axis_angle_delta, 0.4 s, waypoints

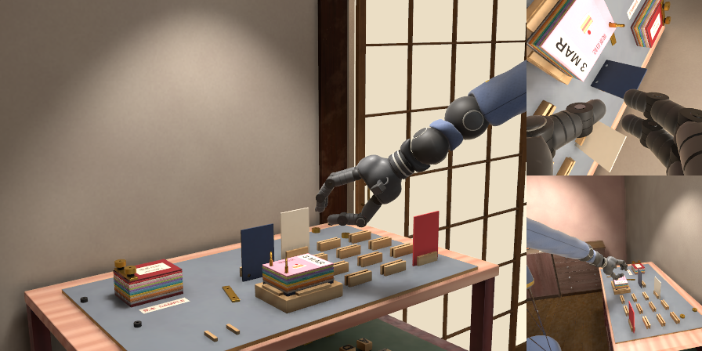R 472 -719 190, 80 -15 -58, 59 -1 81, 18, tips 0 -21 177, 15 20 178, -15 20 178. Base. Camera 377 673 552, 17 -97 -20, -99 -17 -2

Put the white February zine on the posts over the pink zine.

position: 4.3 -6.0 0.6; rotation: 0.03 0.76 -0.65 25.5; gripper: 1.9; thumb: 0.0 -0.1 0.0; index: 0.0 0.0 -0.1; middle: 0.0 0.0 0.0
base: 0.0 0.0 0.0
